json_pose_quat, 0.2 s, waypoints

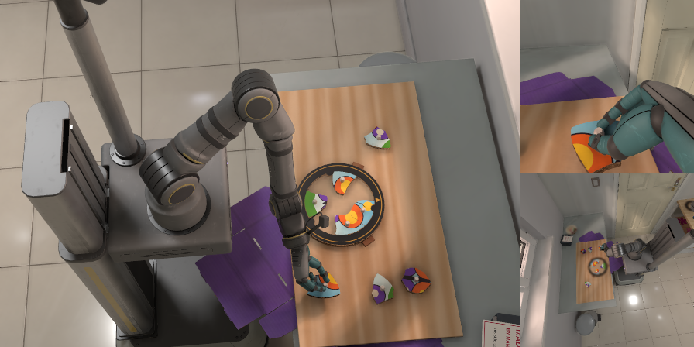R 382 -186 830, 63 -34 -70, -47 -88 0, 4, tips 13 26 104, 13 48 105, 5 37 59. Base. Camera 247 -712 2503, 0 44 -90, 100 -7 -3
{"arm": {"position": [0.382, -0.186, 0.830], "rotation": [0.096, 0.895, -0.224, 0.373], "gripper": 0.004, "thumb": [0.013, 0.026, 0.104], "index": [0.013, 0.048, 0.105], "middle": [0.005, 0.037, 0.059]}, "base": [0.000, 0.000, 0.000]}

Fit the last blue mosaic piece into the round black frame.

{"arm": {"position": [0.398, -0.166, 0.843], "rotation": [0.055, 0.913, -0.132, 0.382], "gripper": 0.000, "thumb": [0.013, 0.029, 0.103], "index": [0.014, 0.046, 0.104]}}
